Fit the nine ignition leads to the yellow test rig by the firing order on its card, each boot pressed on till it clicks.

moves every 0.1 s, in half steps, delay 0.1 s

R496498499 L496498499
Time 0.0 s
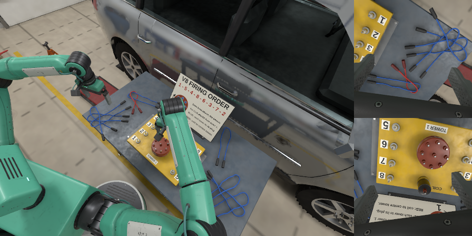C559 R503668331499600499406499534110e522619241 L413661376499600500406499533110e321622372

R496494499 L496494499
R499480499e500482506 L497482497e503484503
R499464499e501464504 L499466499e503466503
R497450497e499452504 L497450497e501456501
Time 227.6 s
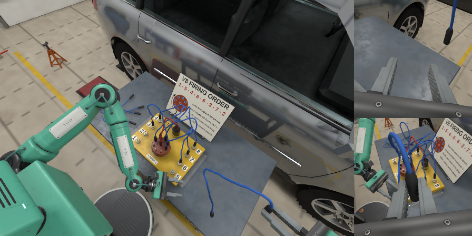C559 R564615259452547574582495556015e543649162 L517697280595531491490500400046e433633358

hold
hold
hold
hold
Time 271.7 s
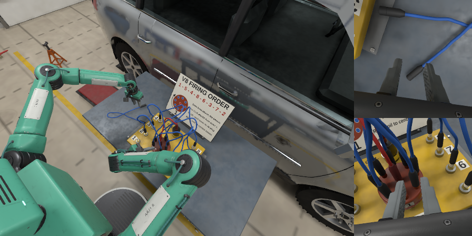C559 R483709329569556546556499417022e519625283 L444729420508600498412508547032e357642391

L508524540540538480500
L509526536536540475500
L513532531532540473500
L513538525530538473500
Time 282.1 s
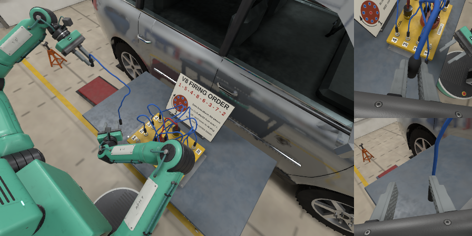C559 R420697363477531592597500524046e507626292 L408630405561575475457505410015e307631371

hold
hold
hold
hold
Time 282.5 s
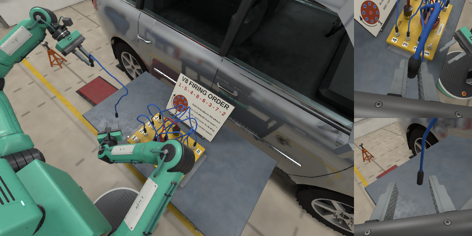C559 R420697363477531592597500524046e507626292 L408630405561575475457505410015e307631371

hold
hold
hold
hold
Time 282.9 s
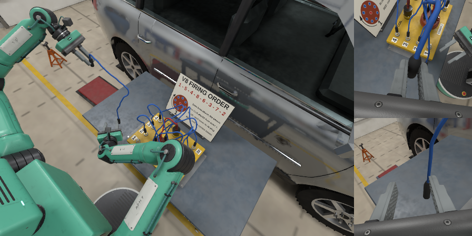C559 R420697363477531592597500524046e507626292 L408630405561575475457505410015e307631371

hold
hold
hold
hold
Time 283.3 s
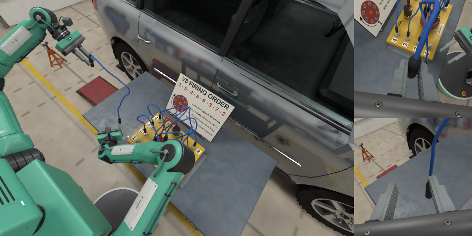C559 R420697363477531592597500524046e507626292 L408630405561575475457505410015e307631371

hold
hold
hold
hold
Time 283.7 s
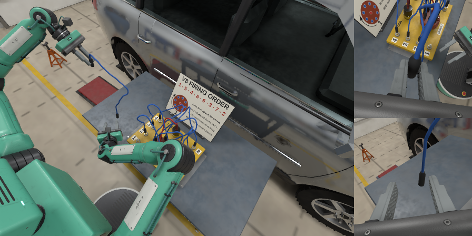C559 R420697363477531592597500524046e507626292 L408630405561575475457505410015e307631371

hold
hold
hold
hold
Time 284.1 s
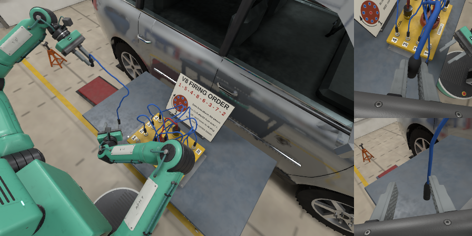C559 R420697363477531592597500524046e507626292 L408630405561575475457505410015e307631371

hold
hold
hold
hold
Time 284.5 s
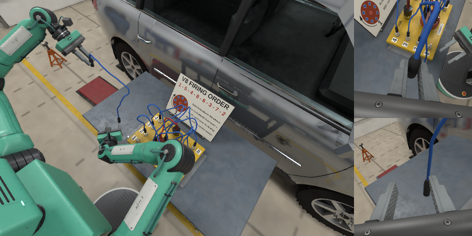C559 R420697363477531592597500524046e507626292 L408630405561575475457505410015e307631371

hold
hold
hold
hold
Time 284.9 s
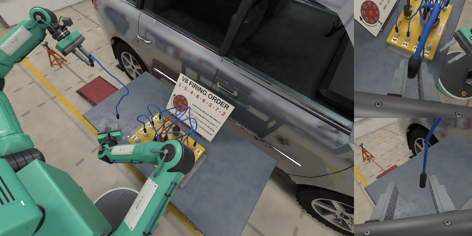C559 R420697363477531592597500524046e507626292 L408630405561575475457505410015e307631371

hold
hold
hold
hold
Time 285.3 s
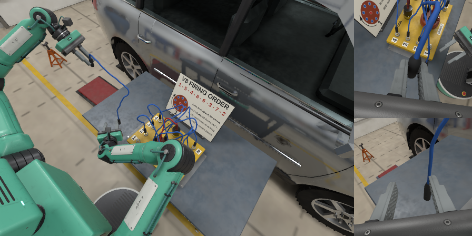C559 R420697363477531592597500524046e507626292 L408630405561575475457505410015e307631371

hold
hold
hold
hold
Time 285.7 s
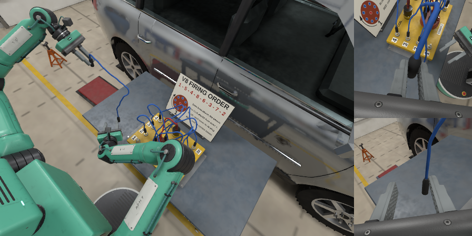C559 R420697363477531592597500524046e507626292 L408630405561575475457505410015e307631371

hold
hold
hold
hold
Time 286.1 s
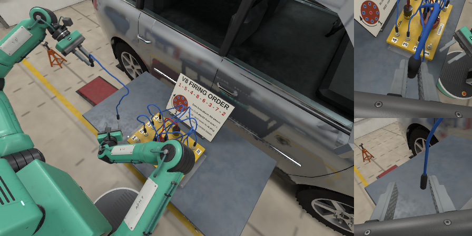C559 R420697363477531592597500524046e507626292 L408630405561575475457505410015e307631371

hold
hold
hold
hold
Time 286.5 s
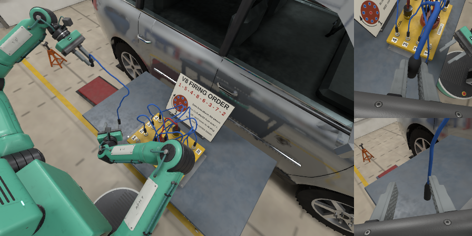C559 R420697363477531592597500524046e507626292 L408630405561575475457505410015e307631371

hold
hold
hold
hold
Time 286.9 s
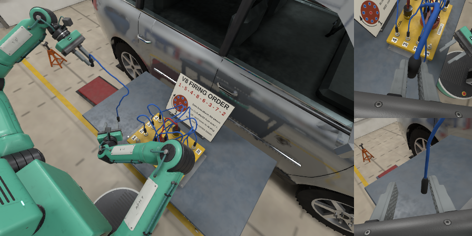C559 R420697363477531592597500524046e507626292 L408630405561575475457505410015e307631371

hold
hold
hold
hold
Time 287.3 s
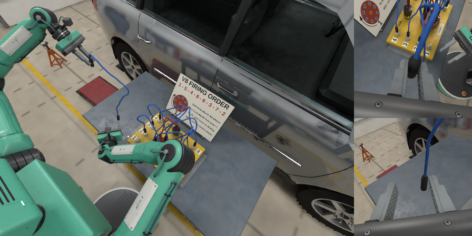C559 R420697363477531592597500524046e507626292 L408630405561575475457505410015e307631371

hold
hold
hold
hold
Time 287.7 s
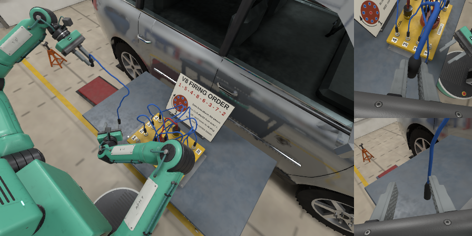C559 R420697363477531592597500524046e507626292 L408630405561575475457505410015e307631371

hold
hold
hold
hold
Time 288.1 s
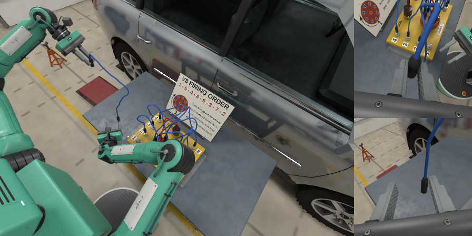C559 R420697363477531592597500524046e507626292 L408630405561575475457505410015e307631371

hold
hold
hold
hold
